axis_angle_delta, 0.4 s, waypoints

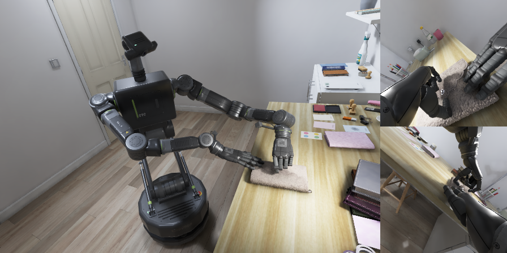R 444 333 -20, 16 22 -96, 57 78 27, 34, tips 56 104 74, 26 147 93, 3 159 94, -18 150 92, -40 123 85. L 577 430 31, 16 -13 -98, -74 64 -21, 29, tips 16 -17 107, 16 -78 107, 6 -44 74, -10 -40 66, -21 -39 60. Camera 1098 -31 634, -86 20 -47, 31 94 -15

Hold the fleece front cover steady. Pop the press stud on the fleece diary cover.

right position: -0.2 -0.4 -1.3; rotation: -0.74 0.66 -0.09 2.5; gripper: 2.0; thumb: -0.1 0.0 0.0; index: 0.2 -0.1 0.1; middle: 0.3 -0.7 0.9; ring: 0.0 -0.6 0.7; little: 0.0 -0.2 0.1
left position: 0.9 -0.6 -0.3; rotation: -0.51 -0.86 0.03 1.1; gripper: 3.0; thumb: 0.1 0.1 0.0; index: 0.0 0.0 0.0; middle: 0.0 0.0 0.0; little: 0.0 0.0 0.0
